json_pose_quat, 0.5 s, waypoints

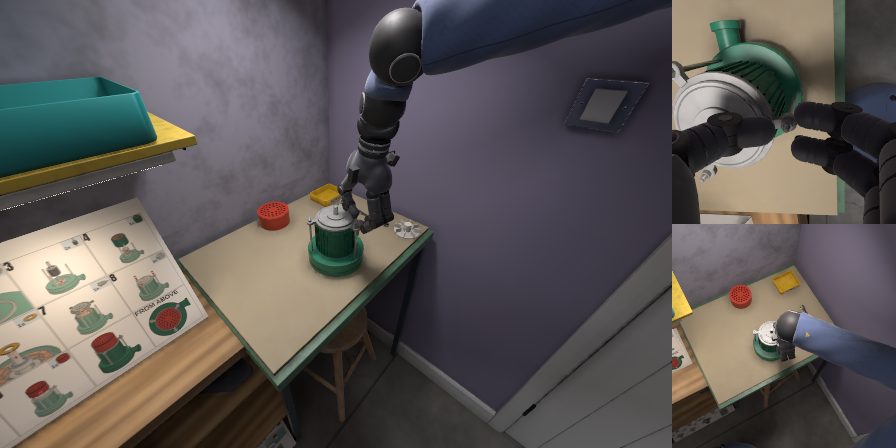R 634 -145 174, 11 8 -99, -88 -46 -14, 13, tips 0 -19 159, 15 17 160, -15 17 160. Base. Head -8 36. Camera 140 -18 536, 80 -12 -59, -15 -99 0
{"arm": {"position": [0.634, -0.145, 0.174], "rotation": [0.064, -0.853, 0.517, -0.027], "gripper": 0.013, "thumb": [0.000, -0.019, 0.159], "index": [0.015, 0.017, 0.160], "middle": [-0.015, 0.017, 0.160]}, "base": [0.000, 0.000, 0.000], "head": [-0.147, 0.632]}

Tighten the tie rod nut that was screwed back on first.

{"arm": {"position": [0.634, -0.145, 0.170], "rotation": [0.063, -0.860, 0.505, -0.028], "thumb": [0.000, -0.018, 0.159], "index": [0.015, 0.016, 0.160]}, "head": [-0.145, 0.632]}
